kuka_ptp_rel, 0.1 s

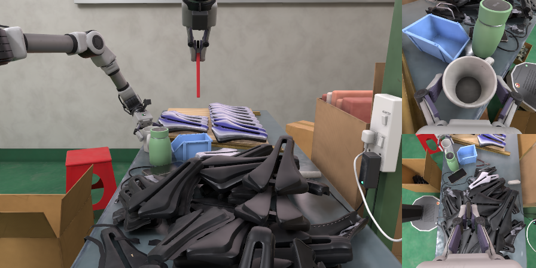R joints 124 -16 40 43 -79 94, 688 55 422, -3 56 -83, 100 6 0, 7. L joints 101 62 66 46 -64 -146, 490 578 59, 51 -65 -57, -79 -62 0, 96. Torso joints 664. Camera 704 -741 453, -1 96 -28, 100 1 0

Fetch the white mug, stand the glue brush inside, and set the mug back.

R: PTP_REL {A1 -0.05, A2 0.01, A3 -0.08, A4 -0.02, A5 -0.03, A6 0.03}
R: GRIP(1.0)
L: PTP_REL {A1 -0.26, A2 -0.18, A3 -0.17, A4 0.28, A5 -0.13, A6 -0.05}
